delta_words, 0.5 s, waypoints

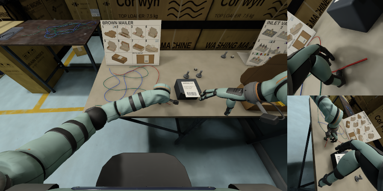R 278 359 217, 1 100 0, -71 0 71, 81, tips 12 -10 103, 18 90 104, 4 89 105. L 102 533 370, 0 100 0, -16 0 -99, 20, tips 14 -16 91, 14 -61 91, 5 -36 60. Base. Head 0 49. Camera 1410, 0 80 60, 100 0 0

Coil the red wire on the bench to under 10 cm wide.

R right 0t500500500m500500500 L right 1 up 25 open 3t500502500i499496500m500500502 B500500500
